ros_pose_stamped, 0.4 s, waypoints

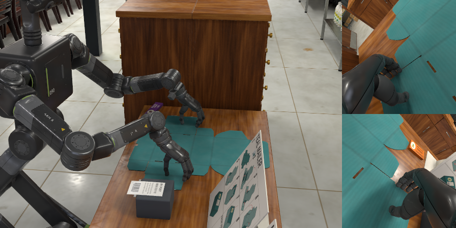R 548 -56 20, -10 -10 -99, 99 9 -10, 49, tips 15 15 125, 21 78 126, 4 80 126, -12 80 122, -27 82 109. L 512 363 20, -12 8 -99, -99 -11 11, 51, tips 15 -14 124, 22 -80 126, 4 -80 125, -13 -80 121, -28 -82 109. Base. Camera 872 -1420 929, -22 88 -43, 97 24 0
right_pose: {position: {x: 0.5478, y: -0.0556, z: 0.0200}, orientation: {x: -0.670, y: -0.739, z: 0.068, w: 0.003}}
right_gripper: {position: 0.0494}
right_thumb: {thumb_x: 0.0146, thumb_y: 0.0146, thumb_z: 0.1247}
right_index: {index_x: 0.0212, index_y: 0.0781, index_z: 0.1256}
right_middle: {middle_x: 0.0042, middle_y: 0.0799, middle_z: 0.1258}
right_ring: {ring_x: -0.0122, ring_y: 0.0801, ring_z: 0.1216}
right_little: {little_x: -0.0274, little_y: 0.0819, little_z: 0.1092}
left_pose: {position: {x: 0.5117, y: 0.3635, z: 0.0205}, orientation: {x: 0.742, y: -0.667, z: -0.068, w: 0.010}}
left_gripper: {position: 0.0507}
left_thumb: {thumb_x: 0.0151, thumb_y: -0.0141, thumb_z: 0.1244}
left_index: {index_x: 0.0216, index_y: -0.0798, index_z: 0.1258}
left_middle: {middle_x: 0.0040, middle_y: -0.0799, middle_z: 0.1253}
left_ring: {ring_x: -0.0128, ring_y: -0.0804, ring_z: 0.1215}
left_little: {little_x: -0.0277, little_y: -0.0825, little_z: 0.1088}
base: {forward: 0.0000, left: 0.0000, turn_left: 0.000}

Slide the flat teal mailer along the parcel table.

right_pose: {position: {x: 0.4980, y: -0.0827, z: 0.0171}, orientation: {x: -0.670, y: -0.738, z: 0.076, w: 0.007}}
right_thumb: {thumb_x: 0.0147, thumb_y: 0.0145, thumb_z: 0.1247}
right_index: {index_x: 0.0205, index_y: 0.0775, index_z: 0.1257}
right_middle: {middle_x: 0.0042, middle_y: 0.0798, middle_z: 0.1258}
right_ring: {ring_x: -0.0123, ring_y: 0.0804, ring_z: 0.1216}
right_little: {little_x: -0.0275, little_y: 0.0820, little_z: 0.1088}
left_pose: {position: {x: 0.4606, y: 0.3358, z: 0.0170}, orientation: {x: 0.741, y: -0.668, z: -0.074, w: 0.017}}
left_gripper: {position: 0.0494}
left_thumb: {thumb_x: 0.0150, thumb_y: -0.0143, thumb_z: 0.1244}
left_index: {index_x: 0.0216, index_y: -0.0766, index_z: 0.1248}
left_middle: {middle_x: 0.0040, middle_y: -0.0806, middle_z: 0.1252}
left_ring: {ring_x: -0.0128, ring_y: -0.0810, ring_z: 0.1214}
left_little: {little_x: -0.0277, little_y: -0.0824, little_z: 0.1088}
base: {forward: -0.0002, left: 0.0001, turn_left: 0.000}
